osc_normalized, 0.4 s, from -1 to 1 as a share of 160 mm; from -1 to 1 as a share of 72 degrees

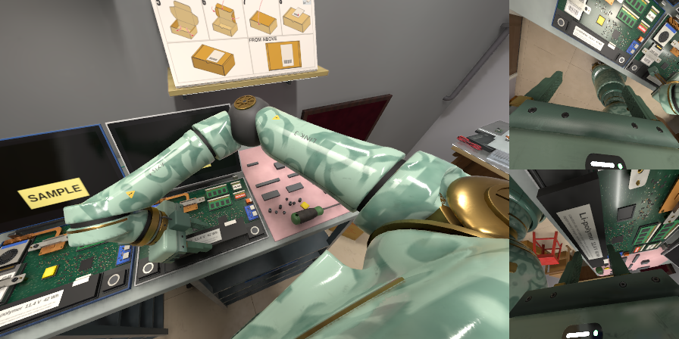R 361 -46 64, -16 -56 -82, 96 -27 0, 46. L 401 284 272, 0 0 -100, 0 -100 0, 110. Base. Head -36 46. Camera 150 -46 478, 56 -41 -72, -59 -81 0

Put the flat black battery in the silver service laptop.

[-0.021, 0.058, -0.100, 0.001, 0.002, -0.003, 0.37, 0.000, 0.002, -0.001, 0.000, 0.000, 0.000, -1.00, 0.000, 0.000, 0.000, 0.000, 0.000]
